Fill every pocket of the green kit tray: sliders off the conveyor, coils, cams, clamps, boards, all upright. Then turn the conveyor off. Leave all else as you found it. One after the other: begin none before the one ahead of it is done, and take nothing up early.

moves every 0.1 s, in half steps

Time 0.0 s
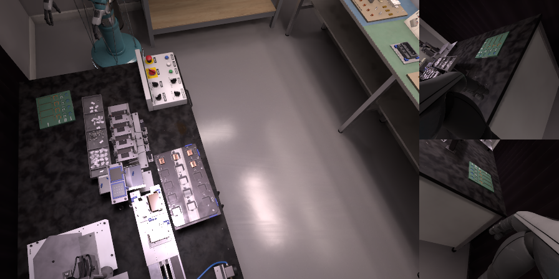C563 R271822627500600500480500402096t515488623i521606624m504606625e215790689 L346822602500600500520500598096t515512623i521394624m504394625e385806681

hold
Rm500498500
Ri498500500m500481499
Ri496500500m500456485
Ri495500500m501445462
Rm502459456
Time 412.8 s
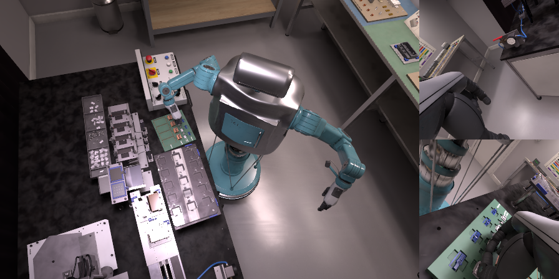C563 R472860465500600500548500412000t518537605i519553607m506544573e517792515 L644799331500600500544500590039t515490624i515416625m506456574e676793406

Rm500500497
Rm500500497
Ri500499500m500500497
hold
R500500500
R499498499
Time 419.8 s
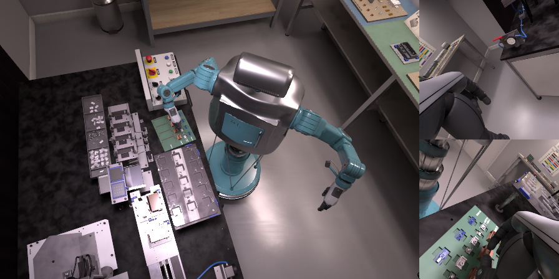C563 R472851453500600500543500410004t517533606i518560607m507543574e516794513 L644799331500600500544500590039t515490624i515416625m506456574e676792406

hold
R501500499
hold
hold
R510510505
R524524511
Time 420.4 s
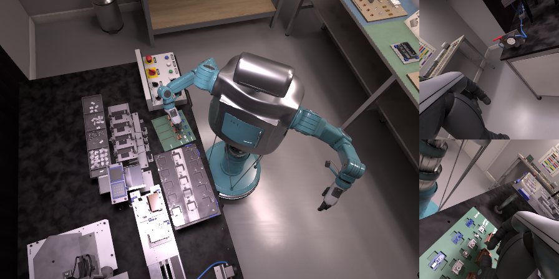C563 R473852452500600500543500410004t517533606i518560607m507543574e516794513 L644799331500600500544500590039t515490624i515416625m506456574e676792406

R528534512499498499500
R521538508e507488510
R510532505e497488511
R503520503
R500512500
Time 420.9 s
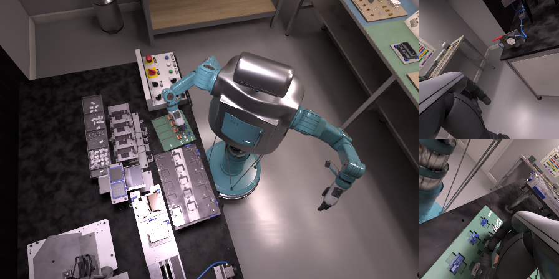C563 R477859454501600499544499410004t517533606i518560607m507543574e518793514 L644799331500600500544500590039t515490624i515416625m506456574e676792406

R501508499
R500506500
R500502500
hold
Rt500504500i500497500
Rt500505500i500496500
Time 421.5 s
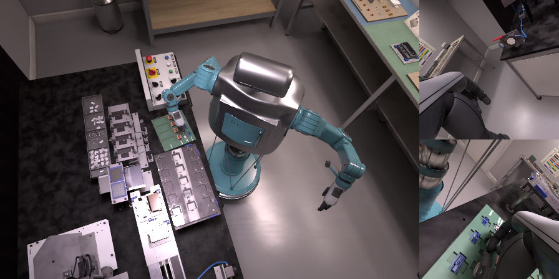C563 R477860454500600499544499410003t517534606i518560607m507543574e518793513 L644799331500600500544500590039t515490624i515416625m506456574e676792406

Ri500496500
Ri500495500
Rt500498500i500499500
Rt500500498i500498498m500500498
Rm500500497
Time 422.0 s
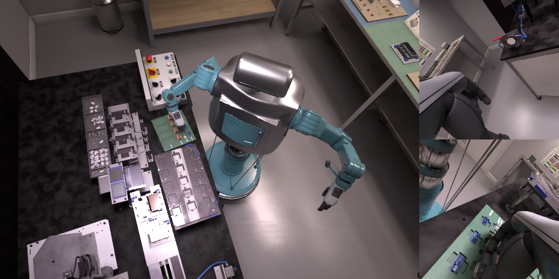C563 R477860454500600499544499410000t517536607i519556608m507543574e518793513 L644799331500600500544500590039t515490624i515416625m506456574e676792406

Rt500502499i500498499m500500497
Rm500500497
Rt501502499m500500497
Rm500500497
hold
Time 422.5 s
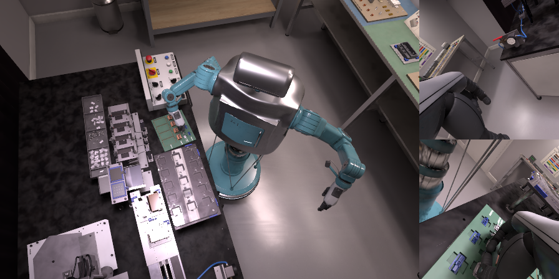C563 R477860454500600499544499410000t518536606i519556607m507543569e518793513 L644799331500600500544500590039t515490624i515416625m506456574e676792406

R500500500501502501500m500501499
R501498501
R503498500
hold
hold
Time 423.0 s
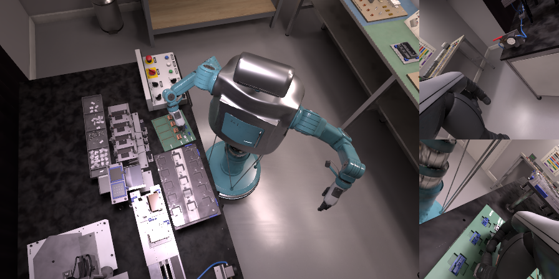C563 R478860454500600500543500410000t518536606i519556608m507544568e519793513 L644799331500600500544500590039t515490624i515416625m506456574e676792406

R500502500
R500502500500498500500
Rt500501500i500499500
Rt500499500i500501500
Rt500498500i500502500
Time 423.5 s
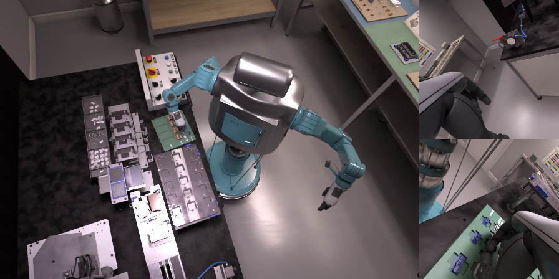C563 R478860454500600500544500410000t518536606i519556608m507544568e519793513 L644799331500600500544500590039t515490624i515416625m506456574e676792406

Rt500497500i500503500
Rt500497500i499505500m500500502
Rm500499505
hold
hold
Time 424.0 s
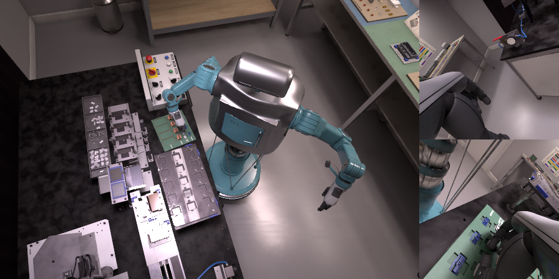C563 R478860454500600500544500410005t518532606i518562608m507543572e519793513 L644799331500600500544500590039t515490624i515416625m506456574e676792406

R500496500m499500502
R500492500
R500484500
R499476501
R488476508m500500501
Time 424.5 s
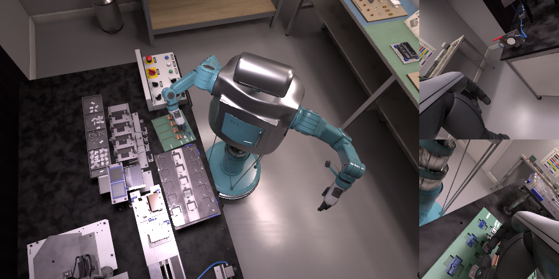C563 R477856454500600500544500410005t518532606i518562608m506543573e519792514 L644799331500600500544500590039t515490624i515416625m506456574e676792406

R477480519
R464478529
R457476533
R459478530
R470482523
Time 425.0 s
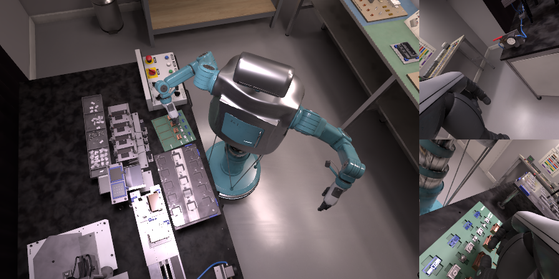C563 R468850461500600500544500410005t518532606i518562608m506543574e513788518 L644799331500600500544500590039t515490624i515416625m506456574e676792406

R484490512
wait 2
R500500500
hold
R510508505
R521516508
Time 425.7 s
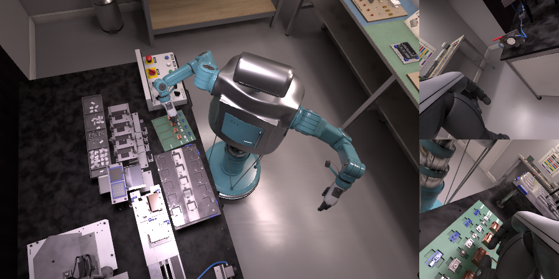C563 R467850463500600500544500410005t518532606i518562608m506543574e512788518 L644799331500600500544500590039t515490624i515416625m506456574e676792406

R527524511500502500500
R525530509
R520530506
R511526503
R504520502
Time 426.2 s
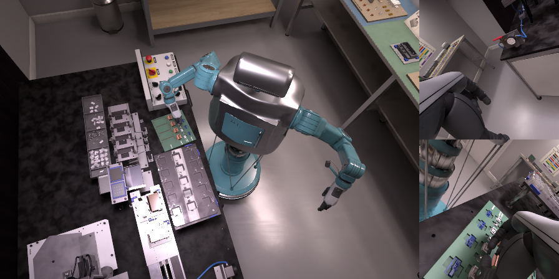C563 R472857465500600500543500410005t518532606i518562608m506543574e518788517 L644799331500600500544500590039t515490624i515416625m506456574e676792406

R500516500
R500510500
R500508500
hold
R500500497
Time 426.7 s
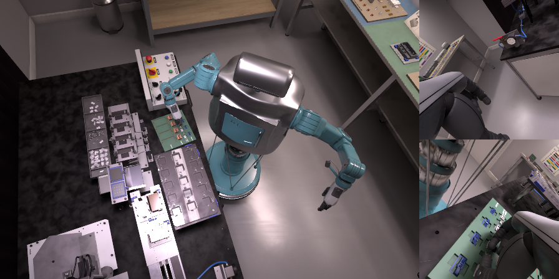C563 R473860465500600500543500410005t518532606i518562608m506543574e517789516 L644799331500600500544500590039t515490624i515416625m506456574e676792406

R502500496
R502500496
R500500497
R500500497
hold
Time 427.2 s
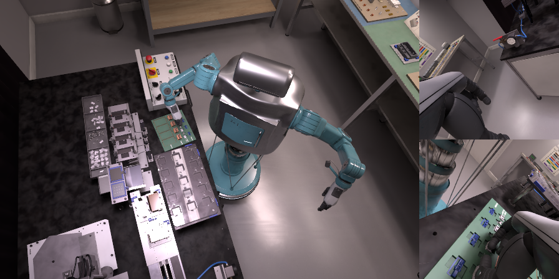C563 R473860464500600500543500410005t518532606i518562608m506543574e517790516 L644799331500600500544500590039t515490624i515416625m506456574e676792406

hold
hold
R500500503
R497500506499500499500t500500501
R497502506
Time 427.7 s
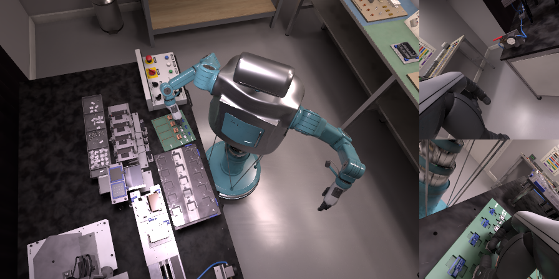C563 R473860464500600500543500410005t518532606i518562608m506543574e517790516 L644799331500600500544500590039t515490624i515416625m506456574e676792406

R499502501
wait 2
R501500499
hold
R502500496
hold
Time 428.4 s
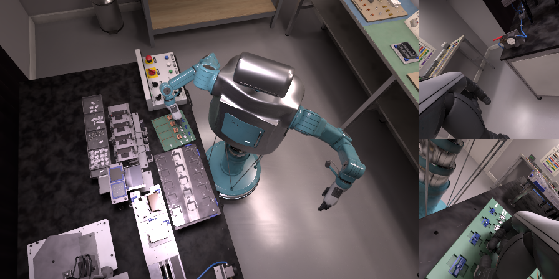C563 R473860464500600500543499410006t518532607i518562608m506543574e517790516 L644799331500600500544500590039t515490624i515416625m506456574e676792406

R502500496
Rt500500499
hold
Rt500501499
hold
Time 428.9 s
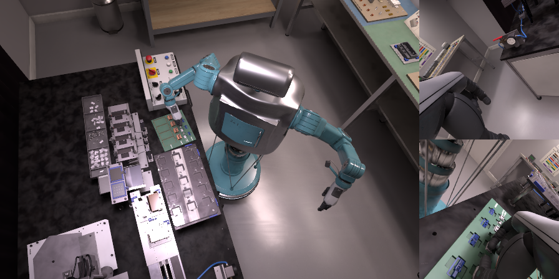C563 R473860464500600500543499410006t518531607i518562608m506543574e517790516 L644799331500600500544500590039t515490624i515416625m506456574e676792406

hold
hold
R500500500t500502499
R497500503501502501500t500501500e506504497
R497500506t500503499i500498499m500501499
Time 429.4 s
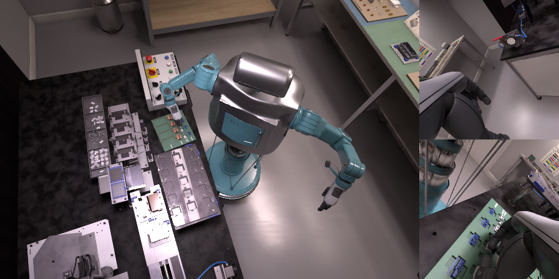C563 R473860464500600500543500410005t518532606i518562608m506543574e518790516 L644799331500600500544500590039t515490624i515416625m506456574e676793406

R496498507m500500497
R496500504t500501500i500498500m500500501
Ri500499500m500500501
Rt500501500i500498500m500501499
Rt500499500i500499500m500501501
Rt500501499i500498499m500500499
R500502500t500503501i500496501m500500502
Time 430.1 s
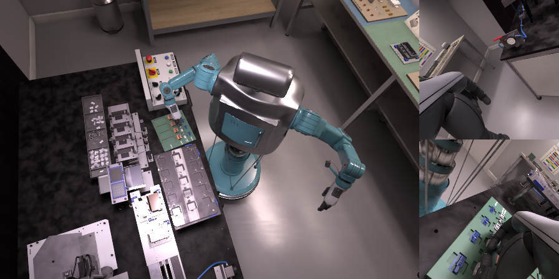C563 R472860465500600500542500409003t518534606i518559607m506544573e518790516 L644799331500600500544500590039t515490624i515416625m506456574e676793406

Rt500504501
Ri501496501
Rt500498500i500499500
Rt500500498i500498498m500500499
Rt500501498m500500497
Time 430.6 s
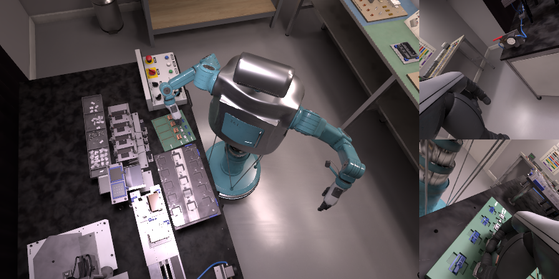C563 R472860465500600500542500409000t518536607i519556608m506544574e518790516 L644799331500600500544500590039t515490624i515416625m506456574e676793406

Rt500502499i500498499
Rm500500497
Rm500500497
Rm500500497
Rm500500497
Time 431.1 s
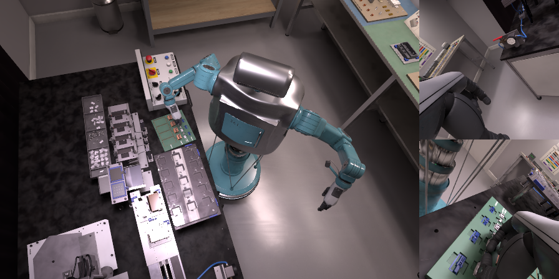C563 R472860465500600500542500409000t518536606i519556608m506544569e518790516 L644799331500600500544500590039t515490624i515416625m506456574e676793406

hold
hold
R499500501500498500500
R497500500
hold
hold
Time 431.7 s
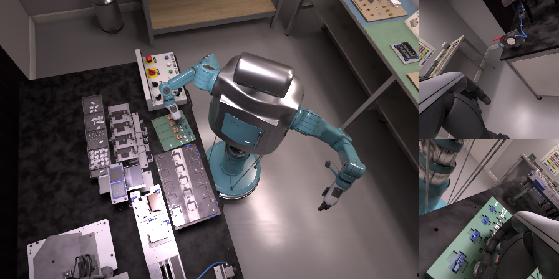C563 R472860465500600500543500410000t518536606i519556608m506544567e517790516 L644799331500600500544500590039t515490624i515416625m506456574e676793406

hold
Rt500501500i500499500
Rt500501500i500499500
R500496500t500499500i500501500
R500490500t500498500i500502500
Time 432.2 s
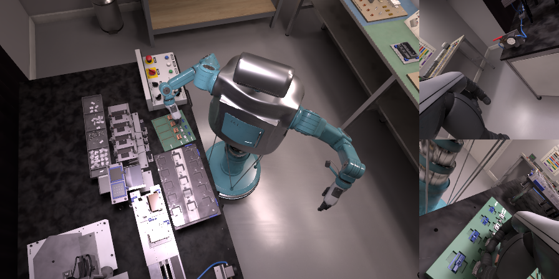C563 R472860465500600500543500410000t517535606i519556608m506544567e517790516 L644799331500600500544500590039t515490624i515416625m506456574e676793406

R500482500t500497500i500503500
R500476500t500497500i499505500m500500502
R493474496m500500505
R483472491m500500502
R475464488499500499500m500500502
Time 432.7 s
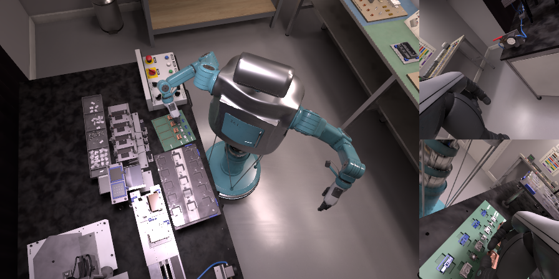C563 R469853464500600500543500410005t517532606i518561608m506544570e516788518 L644799331500600500544500590039t515490624i515416625m506456574e676793406

R469458485m500500502
R471462486
R478472491m500500502
R487484495m500500502
hold
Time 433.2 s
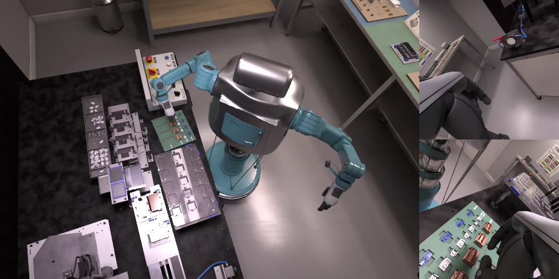C563 R464845461501600500543499410005t517532606i518561608m506543573e509787518 L644799331500600500544500590039t515490624i515416625m506456574e676793406

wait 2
Rt500499501i499502502
Rt501493509i498510511
Rt501479517i497526517
Rt501464516i497535513
Rt498467508i500529504
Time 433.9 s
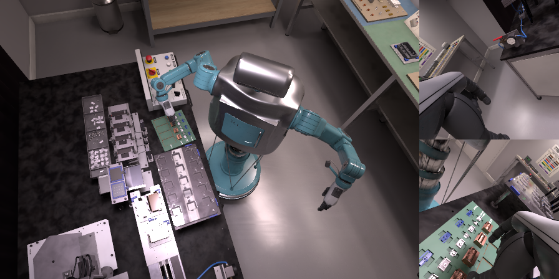C563 R464845461500600500543499410050t519504625i514594626m506543574e509787518 L644799331500600500544500590039t515490624i515416625m506456574e676793406

Rt497478500i501515499
Rt497489498i501508498
hold
hold
hold
R500498500 L500498500
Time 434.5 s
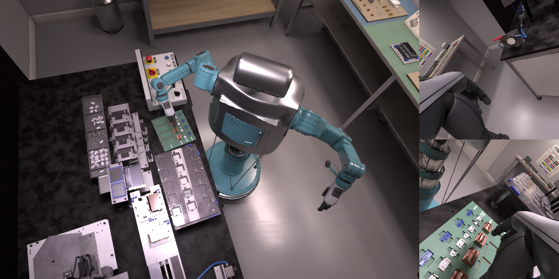C563 R464845461500600500543499410072t515488623i515606624m506543574e509787518 L644799331500600500544500590039t515490624i515416625m506456574e676793406

R500488500e496482507 L500486500e503486500
R500472500e490458515 L500470500e504470502
R500460500e487444518 L501460501e506456503
R501460501e487446515 L501460501e506456503
R500468500e490456512 L500468500e504466502
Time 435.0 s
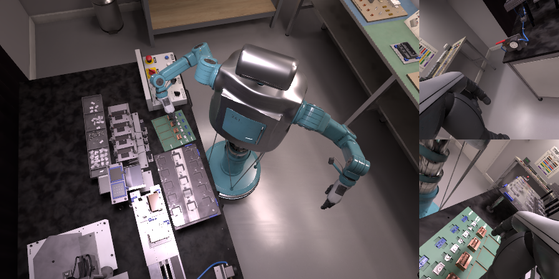C563 R464837461500600500543500410072t515488623i515606624m506543574e506777522 L644791331500600500544501590039t515490624i515416625m506456574e677784406

R500484500e490472510 L499484499e503482500
hold
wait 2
R500498500 L500500500
hold
hold
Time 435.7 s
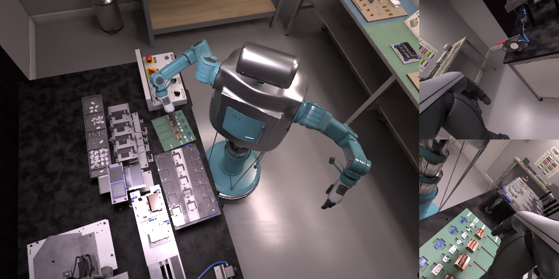C563 R464836461500600500543499410072t515488623i515606624m506543574e505773523 L644790331500600500544500590039t515490624i515416625m506456574e678782406

hold
R500498497t500503501i500497501
R499484493501502499500t500511502i500488502e503510494
R498466483501506499500t500516501i500483501e509520489
R497456456501516499500i500486500e498522486
R497452429502524496500t500509500i500495500
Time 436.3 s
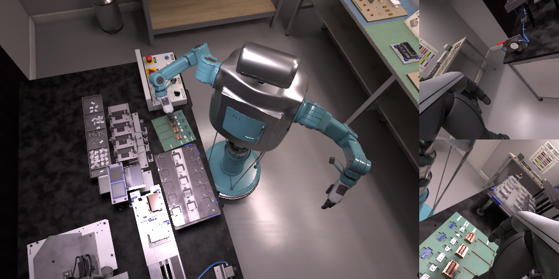C563 R464830456501600500538500408049t515502625i515589625m506543574e505777521 L644790331500600500544500590039t515490624i515416625m506456574e678782406

R493450411502528493500t500504500i500496501
R492450401502528493500t500504500i500496500
R493452397502528493500t500510500i500489500m500500499
R493452397500528494500t500501500i500500499m500500501
R493452397499524493500t500500499i500502500e411512452
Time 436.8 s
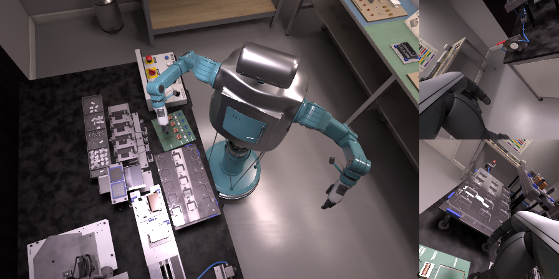C563 R462816430507600501513500401036t515511625i515581625m506543574e489783512 L644790331500600500544500590039t515490624i515416625m506456574e678782406

R493452397499522493500t500497500m500500501
R493454397499518493500t500499500
R493454397499516493500
R492454395499512493500
R492456395499508493500e417484403
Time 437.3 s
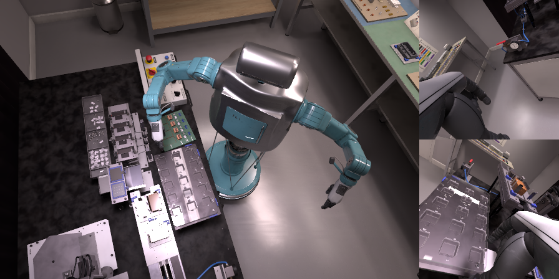C563 R461803400514599500497501400041t515509624i515585625m506543575e462782493 L644790331500600500544500590039t515490624i515416625m506456574e678782406

R492456395499504493500e431486395
R493456394499500493500e447490388
R493456394497496491500e463494381
R493458394497492491500e477496376
R495460392497488491500
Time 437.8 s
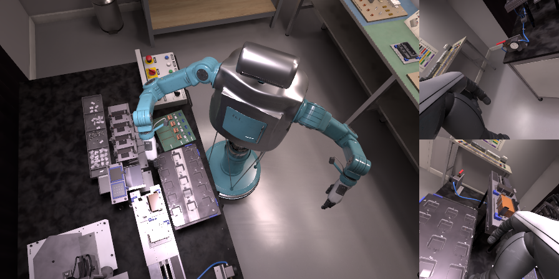C563 R459791372521598501500501400041t515509624i515585625m506543575e449779462 L644790331500600500544500590039t515490624i515416625m506456574e678782406

R494458391499486493500
R494458391499482493500
R494460391499480493500
R496462391500478494500
R495464392500476494500
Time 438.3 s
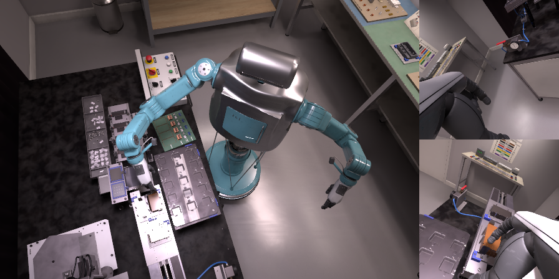C563 R457780343527596506518501402041t515509624i515585625m506543575e450770428 L644790331500600500544500590039t515490624i515416625m506456574e678782406

R496468399499476496500
R497476412499478496500
R499488432499482496500
R499504452499488499500
R499510473500494500500
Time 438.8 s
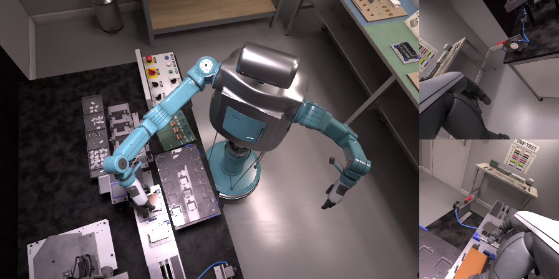C563 R457776325529595511533501406041t515509624i515585625m506543575e459750404 L644790331500600500544500590039t515490624i515416625m506456574e678782406

R500506489
hold
hold
R504520504497498500500
R510538507
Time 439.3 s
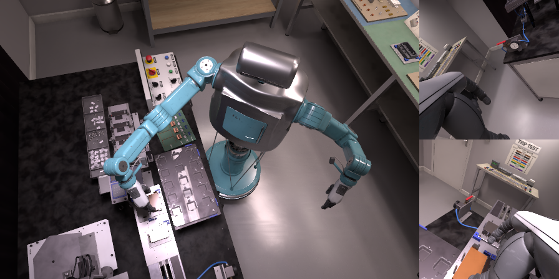C563 R457779324529595511534500406041t515509624i515585625m506543575e460750403 L644790331500600500544500590039t515490624i515416625m506456574e678782406

R507544507
R503540503
R501530501
R503520500
R500510500
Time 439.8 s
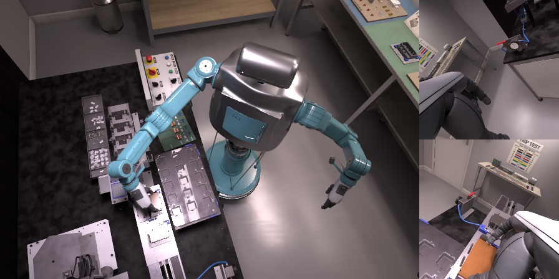C563 R458788325529595510534500406041t515509624i515585625m506543575e460757405 L644790331500600500544500590039t515490624i515416625m506456574e678782406

R500508500
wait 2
Rt500502500i500497500
Rt500505500i500495500
Ri500495500
Ri500495500
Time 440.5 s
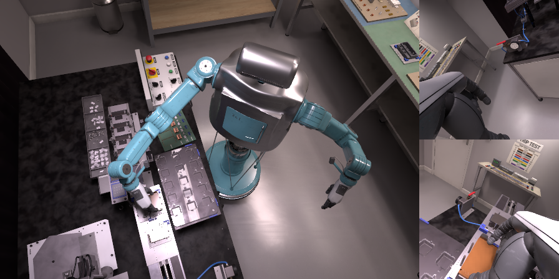C563 R458788325529595510534500406037t515511624i515582625m506543575e460757405 L644790331500600500544500590039t515490624i515416625m506456574e678782406

Rt500504500i500495500
Ri500499500
Rt500504500
Rt500502500i500496500m500500499
Rt500506499i500492499m500500497
Rt500507499i500491499
Ri501491499m500500497
Rm500500497
Rm500500497
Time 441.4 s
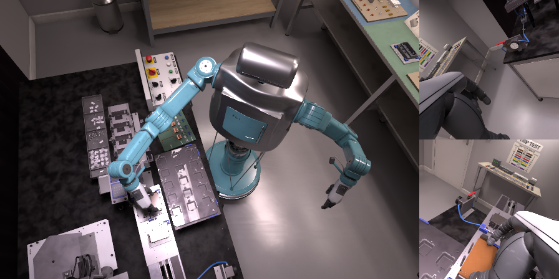C563 R458788325529595510534500406034t515512624i515580625m506543570e461757405 L644790331500600500544500590039t515490624i515416625m506456574e678782406

Rm500500497
hold
Rm500500497
R500500500
R500498500m500500497
R500496500
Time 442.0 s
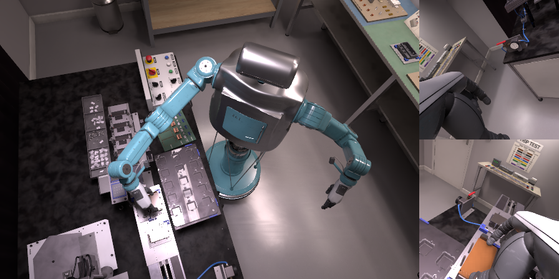C563 R458788325529595510534500406035t515512624i515580625m506543565e460757405 L644790331500600500544500590039t515490624i515416625m506456574e678782406

R500494500
R500492500m500501498
R500490500
R500488500
R500486500
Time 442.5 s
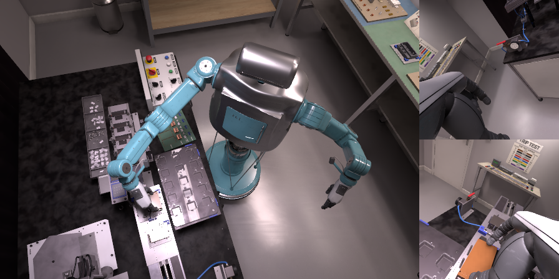C563 R458785325529595510534500406035t515512624i515580625m506544563e460756405 L644790331500600500544500590039t515490624i515416625m506456574e678782406

R500484500
R500480500
R500476500
R498474504500502500500
R491474522500508500500
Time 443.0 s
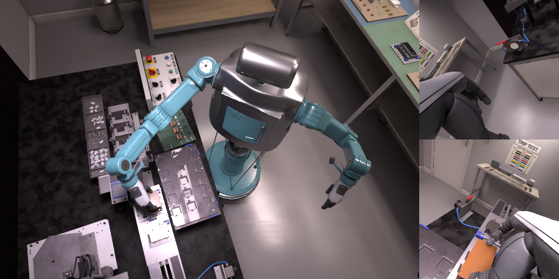C563 R458779326529595510533500406035t515512624i515580625m506544563e460754405 L644790331500600500544500590039t515490624i515416625m506456574e678782406

R480482543500516500500
R471502568500526500500
R466524587500530500500
R469538595500532500500
R472542595499534499500
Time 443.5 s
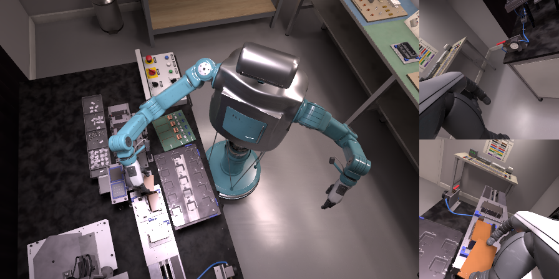C563 R450784346530595502508499400035t515512624i515580625m506544563e450769427 L644790331499600500544501590039t515490624i515416625m506456574e678782406

R476546594500534497500
R479550594501532499500
R484554594501532499500
R490556594501532499500
R496556595500532500500
